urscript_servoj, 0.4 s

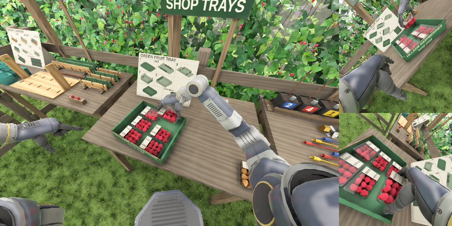R joints 29 58 -59 93 62 -81 -9, 511 -44 120, 0 1 -100, 56 83 1, 96, tips 16 -14 122, 21 111 121, 4 108 125, -13 109 121, -28 102 104. L joints 104 84 -83 100 121 -69 -54, 377 388 162, 10 -10 -99, -70 70 -14, 72, tips 15 12 123, 15 -105 124, 6 -44 75, -10 -40 67, -22 -39 60. Torso joints 521. Base. Head -6 49. Camera 111 -6 580, 66 -7 -75, -10 -100 0
servoj([0.5106, 1.0161, -1.0213, 1.6313, 1.0751, -1.4204, -0.1549]) # right
rq_move(0) # right
set_thumb([0.016, -0.014, 0.122]) # right
set_index([0.021, 0.111, 0.121]) # right
set_middle([0.004, 0.108, 0.125]) # right
set_ring([-0.013, 0.109, 0.121]) # right
set_little([-0.028, 0.102, 0.104]) # right
servoj([1.8180, 1.4716, -1.4473, 1.7513, 2.1087, -1.2049, -0.9402]) # left
rq_move(64) # left
set_thumb([0.015, 0.012, 0.123]) # left
set_index([0.015, -0.105, 0.124]) # left
set_middle([0.006, -0.044, 0.075]) # left
set_ring([-0.010, -0.040, 0.067]) # left
set_little([-0.022, -0.039, 0.060]) # left
set_torso([0.521])
set_base([0.000, 0.000, 0.0000])
set_head([-0.0994, 0.8487])

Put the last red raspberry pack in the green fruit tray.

servoj([0.5355, 0.9110, -1.0762, 1.6154, 1.0026, -1.3453, -0.2117]) # right
rq_move(5) # right
set_thumb([0.013, -0.008, 0.123]) # right
set_index([0.020, 0.107, 0.122]) # right
set_middle([0.005, 0.101, 0.127]) # right
set_ring([-0.012, 0.102, 0.123]) # right
set_little([-0.028, 0.103, 0.103]) # right
rq_move(63) # left
set_ring([-0.010, -0.041, 0.066]) # left
set_little([-0.021, -0.039, 0.059]) # left
set_base([0.000, 0.000, -0.0001])
set_head([-0.1005, 0.8480])
